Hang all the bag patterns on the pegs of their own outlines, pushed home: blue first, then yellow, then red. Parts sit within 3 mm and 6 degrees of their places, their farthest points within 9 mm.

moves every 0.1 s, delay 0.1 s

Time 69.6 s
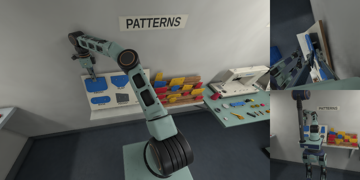C548 R420615383499600496483504599011e494555338 E490548

hold
R500497501501500500503
R500492501
R500486500
R500484498
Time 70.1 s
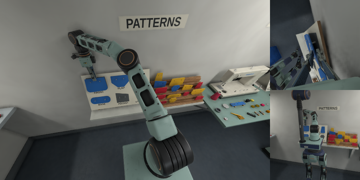C548 R420612384499600497483503599014e493553337 E490548

R501488494505500500500e513488500
R501495489510501501486
R500503483514501502500
R497512481515500503500
R493520488513500503500
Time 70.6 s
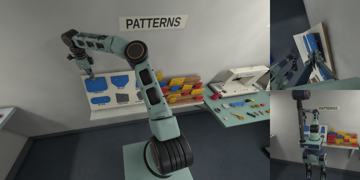C548 R420611377497599517484483597000e505543336 E490548

R490523498511500502500
R492518507506500501500
R495510512
R497507515
R497508516
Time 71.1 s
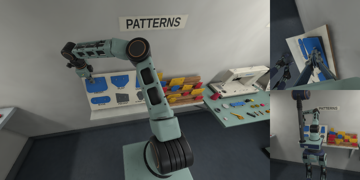C548 R416619380495596527485473595000e503544336 E490548

R498506512
hold
R499504506
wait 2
R500501500e503500501
R502497493e506496499
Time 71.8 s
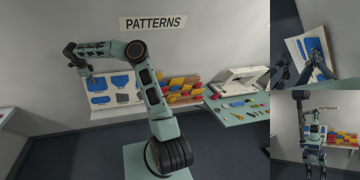C548 R416620382495596526485473595000e503545337 E490548

R505491480e510488495
R508485469501500500540e514480491
R514482464501503502540e521473488
R521483465501506504540e528471485
R526485471501508505540
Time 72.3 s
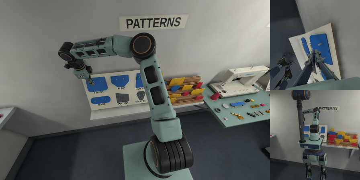C548 R421614368493596528488471595011e513533331 E490548

R528488478501510506540
R535491483501513507540
R544492486501514508540e545472472
R550493488502514509540e549475468
R553495492502515509540e549478463
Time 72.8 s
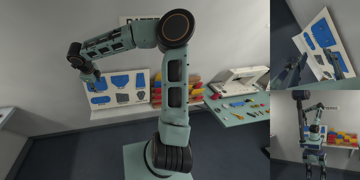C548 R440607357487593534514467594082e536518316 E490548

R553498496501514508539e546483462
R552499499501513507500e544490464
R553500502502513507500e546497467
R554501503502512507500e547503470
R554502505502512507500e547508472
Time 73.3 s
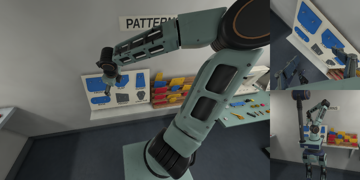C548 R469606356482589542542468585128e562513297 E490548

R554503507502512507500
R553504507502512506500
R553504508502512506500
R551505509502512507500
R552507510502512507500
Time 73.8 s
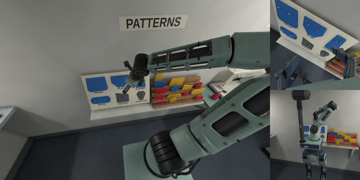C548 R498608360480584550564472572128e586522280 E490548

R551508511502512507500
R551509512502512507500
R550510513502512507500
R550512515502513507500
R549514516503514507500e514517480
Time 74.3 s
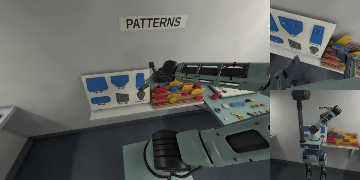C548 R526613366480579558581481555128e599533263 E490548

R548515517503514508500
R545517519503515508500
R541519521503515508500
R531518520503513507500e513521504
R525518519502511506500e515525508
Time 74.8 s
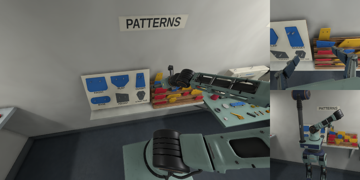C548 R551623377484573566595493530128e606544259 E490548

R520520522502510506500
R516524526502509505500
R510525525
R505522522500502501500
R501516516
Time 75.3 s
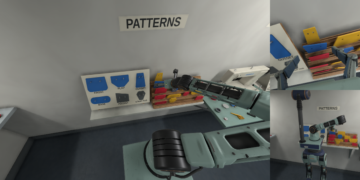C548 R560635389487570570599501517128e613559270 E490548

R500511510
R499505506
R499502503
hold
R500500500
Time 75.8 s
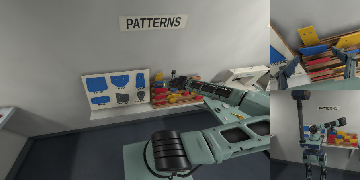C548 R560639393488570570599501517128e613562274 E490548

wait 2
R499503503
R499507507
R499509510499500500500
R499510510
R498509508
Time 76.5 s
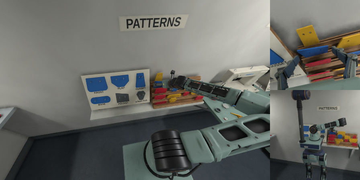C548 R559642397488571569599501517128e614565279 E490548

R499507506
R499504504
R500502502
hold
R500500500
